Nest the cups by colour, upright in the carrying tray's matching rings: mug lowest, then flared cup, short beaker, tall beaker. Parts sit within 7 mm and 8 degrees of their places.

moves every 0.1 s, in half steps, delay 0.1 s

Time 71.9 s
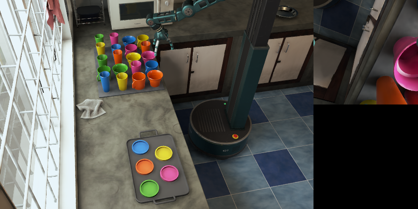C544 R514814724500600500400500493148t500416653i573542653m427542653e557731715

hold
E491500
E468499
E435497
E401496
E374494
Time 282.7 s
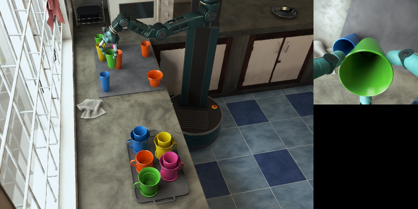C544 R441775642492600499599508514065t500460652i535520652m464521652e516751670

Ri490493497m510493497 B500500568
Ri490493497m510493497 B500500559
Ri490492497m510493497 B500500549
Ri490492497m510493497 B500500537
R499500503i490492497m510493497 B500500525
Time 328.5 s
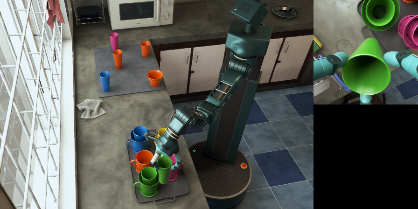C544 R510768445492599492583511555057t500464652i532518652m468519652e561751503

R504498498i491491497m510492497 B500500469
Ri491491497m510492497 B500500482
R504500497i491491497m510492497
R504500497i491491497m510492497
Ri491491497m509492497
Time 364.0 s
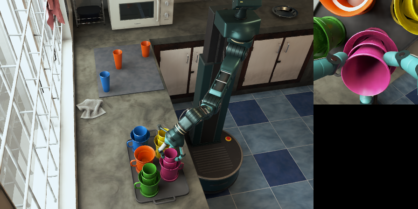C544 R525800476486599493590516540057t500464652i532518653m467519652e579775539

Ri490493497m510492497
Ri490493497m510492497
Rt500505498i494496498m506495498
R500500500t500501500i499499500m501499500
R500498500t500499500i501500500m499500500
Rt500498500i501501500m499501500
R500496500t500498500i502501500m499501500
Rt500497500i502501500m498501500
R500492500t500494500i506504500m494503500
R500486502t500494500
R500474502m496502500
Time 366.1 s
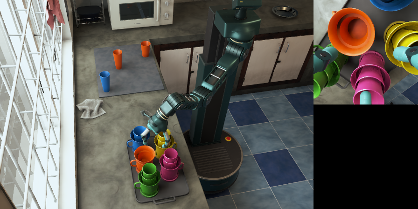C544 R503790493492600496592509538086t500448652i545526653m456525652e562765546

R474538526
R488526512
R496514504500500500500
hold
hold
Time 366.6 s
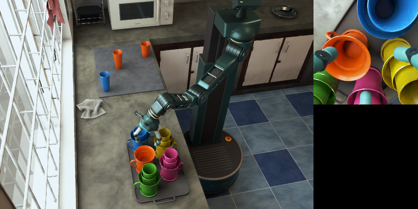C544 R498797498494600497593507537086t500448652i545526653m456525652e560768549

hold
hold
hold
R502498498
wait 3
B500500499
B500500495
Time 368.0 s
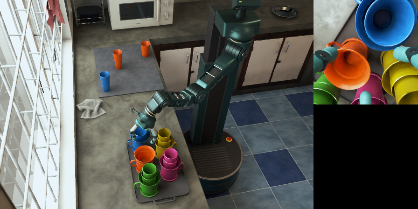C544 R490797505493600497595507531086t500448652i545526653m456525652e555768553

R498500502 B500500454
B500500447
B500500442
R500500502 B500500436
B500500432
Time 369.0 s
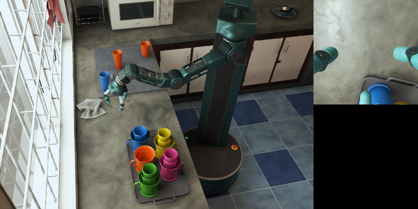C544 R450797571493600500599507486086t500448652i545526653m456525652e529768587

R499498503 B500500413
B500500411
B500500410
B500500410
R501500499 B500500411
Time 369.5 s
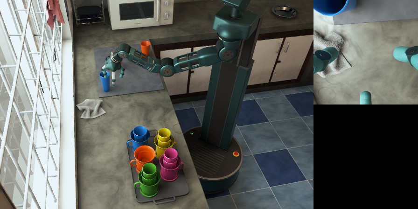C544 R441797625493600503590507456086t500448652i545526653m456525652e521768615

B500500411
B500500413
B500500416
B500500419
B500500422
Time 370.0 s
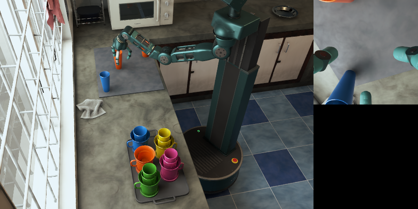C544 R450797677494600504572507431086t500448652i545526653m456525652e522768643

B500500426
B500500430
B500500435
R499500498 B500500441
B500500447
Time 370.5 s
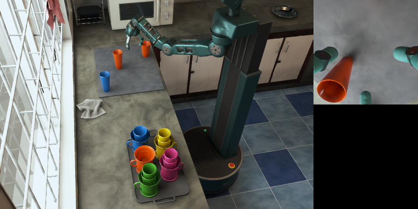C544 R468797716496600506552507415086t500448652i545526653m456525652e530768665

B500500452
B500500458
B500500465
B500500473
R498500498 B500500480
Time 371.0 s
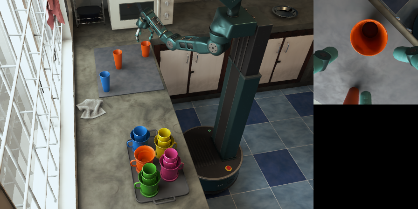C544 R482797736496600506540507408086t500448652i545526653m456525652e535768675

B500500487
R498498496 B500500493
hold
hold
hold
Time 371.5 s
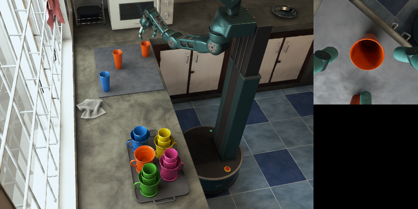C544 R487797741497600507536507407086t500448652i545526653m456525652e537768678

R496516496
R492534492500498498500
R492556492
R496568496
R500568500
R500554500t500503501i498499500m503499501
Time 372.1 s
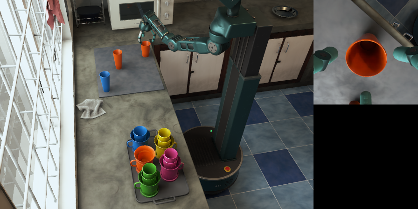C544 R486809740498600506536507407086t500448652i545526653m456525652e538774675

R500536500t500509501i493496500m507496501
R500522500t500512500i490494500m510494500
R500510500t500512500i490494500m510494500
Rt500502500i497498500m502499500
Rt500504499i495497499m505497499
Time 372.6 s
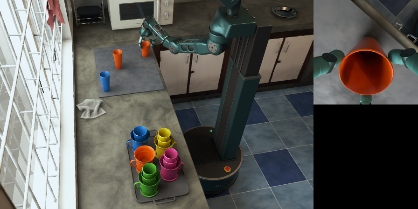C544 R486816740497600507536507407067t500459653i537521653m464521653e539776674

Rt500508497i491495497m509495497
Rt500511497i488493496m512493496
Ri489493497
Rt500509498
hold
R502498502
hold
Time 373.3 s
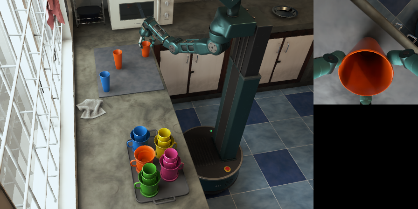C544 R486816740498600507536507407065t500460652i536521652m465520652e539776674

hold
hold
R498488498
R494476492500498500500
R480454474500494500500
R464434454500488500500
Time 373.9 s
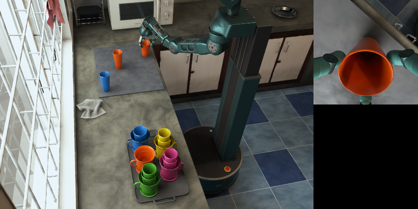C544 R485813739497600507537507407065t500460652i536521652m465520652e538775674

R448414432500484500500
R442406418500482500500
R440400410500480500500
R442402406498478500500
R444412400498476500500
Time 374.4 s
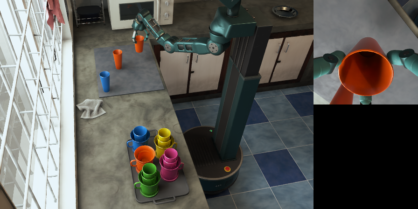C544 R472790720496600507551508414065t500460652i536521652m465520652e527767667

R444426392500476500500
R444450380500474500500
R444474372500472500500
R448492368498472498500
R454498366498472498500
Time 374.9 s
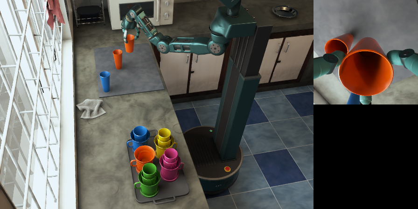C544 R459776693495600506567508427065t500460652i536521652m465520652e519763656

R460500364498472500500
R464500364500472500500
R468500362500472500500
R474500360500470500500
R480500360498470500500
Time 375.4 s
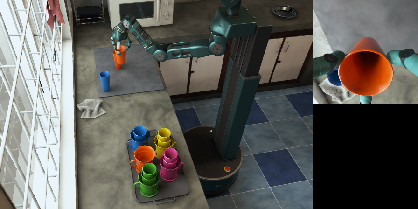C544 R448776655494600504585507448065t500460652i536521652m465520652e513765633

R484500360498470500500
R490498360498472500500
R494500358500472500500
R498500358500472500500
R504500358500470500500
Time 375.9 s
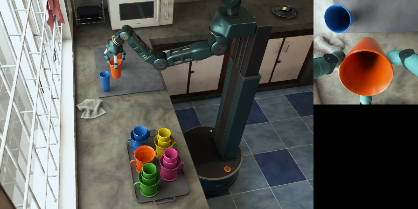C544 R445776618494600503596507472065t500460652i536521652m465520652e513766613

R508498358498470500500
R512498360498472500500i490493498m510493498
R518498360498472500500i490493498m510493498
R524500360500472500500i490493498m510493498
R528500360500472500500i490493497m510493497
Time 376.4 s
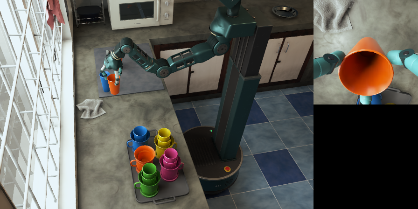C544 R448776582494600500600506497065t500460652i536521652m465520652e516764594

R532500362500472500500i490493497m510493497
R538500366498472500500i490493497m510493497
R544500366498472500500i490493498m510493498
R550500368498472500500i490493498m510493497
R554498368500472500500i490493498m510493497
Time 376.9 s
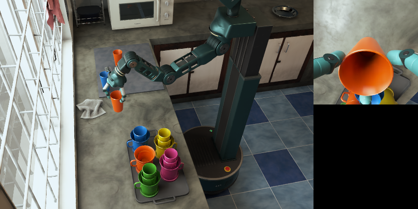C544 R457776546494600499597506522065t500460652i536521652m465520652e523760576

R558498372500474500500i490492497m510493497
R562500374500474500500i490492497m510493497
R568500378498474500500i490492497m510493497
R574500380498472500500i490492498m510493498
R578500382498474500500i490492498m510493498
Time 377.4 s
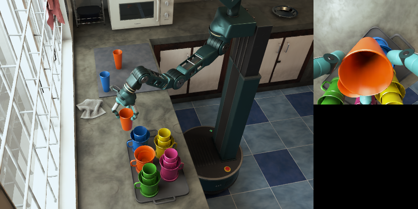C544 R473776514494600498589506545065t500460652i536521652m465520652e534753561

R580504390500476500500i490492498m510493498
R572516406498478500500i490492497m510492497
R562530424498482500500i490492497m510492497
R544532450498488500500i490492497m510492497
R528522470500492500500i490492497m510492497
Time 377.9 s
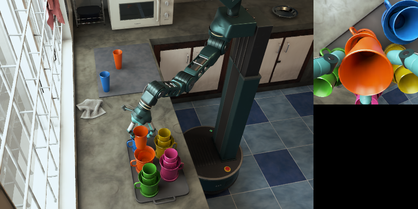C544 R491780490495600497580506560065t500460652i536521652m465520652e543749552

R512512486i490492497m510492497
Ri491492497m510492497
R500500500498500500500i491492497m510492497
Ri491492498m510492497
Ri491492498m510492497
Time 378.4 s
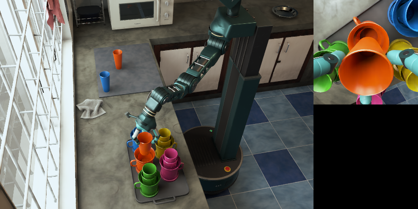C544 R495783486495600496577506563065t500460652i536521652m465520652e545750551

R498498502i491492498m510492497
Ri490492498m510492497
R498498502i490492497m510492497
R496500502i490492497m510492497
Ri490492497m510492497
Ri491492498m510492497
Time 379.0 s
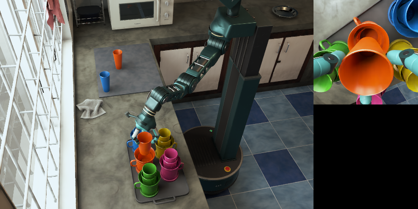C544 R494783486495600496577506563065t500460652i536521652m465520652e545750551

Ri491492498m510492497
Ri491492498m510492497
R502506500i491492497m510492497
R502518500i491492497m510492497
R500540500i491492497m510492497
R500566500i491492498m510492497
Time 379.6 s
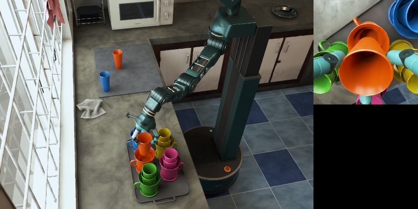C544 R494785486495600496577506563065t500460652i536521652m465520652e545753551

R500580500i491492498m510492497
R500578500i491492498m510492497
R500564500i491491498m510492497
R500552502i491491498m510492497
R500538502500500502500i491491498m510492497
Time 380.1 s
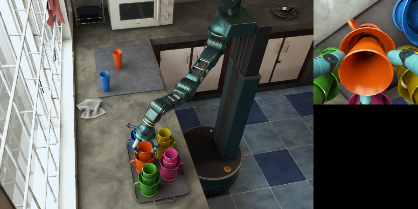C544 R494803486495600496577506563065t500460652i536521652m465520652e547762553

R500526502i491491498m510492497
R500514500i491491497m510492497
Ri491491497m510492497
Ri491491497m509492497
Ri491491498m509492497
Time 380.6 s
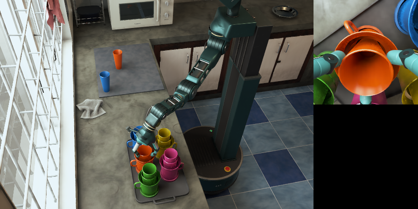C544 R494808487494600496577507563065t500460652i536521652m465520652e547764553

Ri491491498m509492497
Rt500505499i495496499m505496499
R500500500t500499500i499500500m500500501
R500498500i501500500m499500500
Rt500498500i501501500m499501500
R500492498t500498500i502501500m498501500
R500482500t500497500i502501500m498501500
R500466500500500500500t500494500i506503500m494503500
R498450502i505503500
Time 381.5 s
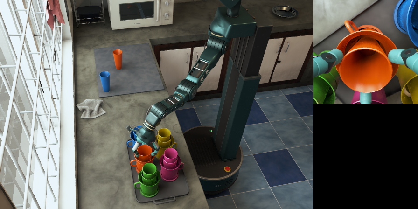C544 R494805486495600496577507563073t500455652i539523652m462522652e547762553

R490452514500502500500t500497500i502501500m497502500
R478470534500506500500
R460488560500512500500
R444496588500518500500
R434500610500522500500
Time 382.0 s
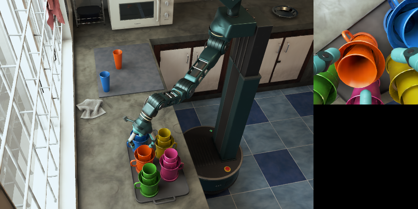C544 R486797498494600496582507557080t500452652i542524652m459524652e543766558

R432500624500524500500
R436500628500526500500
R438500630502526500500
R440500630502526500500
R440500630502526500500
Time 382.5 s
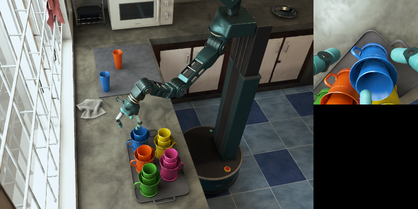C544 R470797530493600497593507537080t500452652i541524652m459524652e534776573

R442500632500528502500
R442500632500528502500
R442500630500528500500
R442500630502528500500
R440500630502528502500
